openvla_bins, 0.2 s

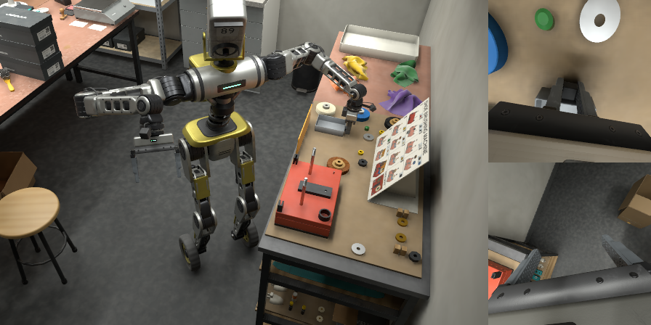R -254 39 1250, 9 99 14, -98 12 -18, 110. L 490 -154 1989, -3 74 68, -31 63 -71, 23. Base. Camera 1232, 3 -74 -67

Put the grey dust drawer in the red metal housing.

128 128 128 128 128 128 255 129 121 121 128 127 127 31 128 128 128
